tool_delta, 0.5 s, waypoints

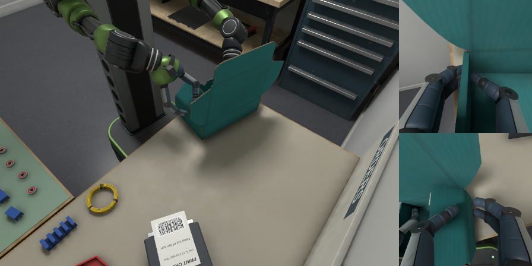R -20 521 510, 53 73 -44, -79 23 -57, 26, tips 0 -21 143, 12 23 145, -12 22 145. L 195 593 622, 57 57 -59, -79 18 -58, 4, tips 0 16 142, 12 -6 147, -12 -3 146. Base. Camera 1447, 1 78 62, 100 -2 0

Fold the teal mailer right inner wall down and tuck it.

R480484555491510491525t500481503i500504501m500506501 L493502503499503500496t500489496i500518491m500515492 B500500500
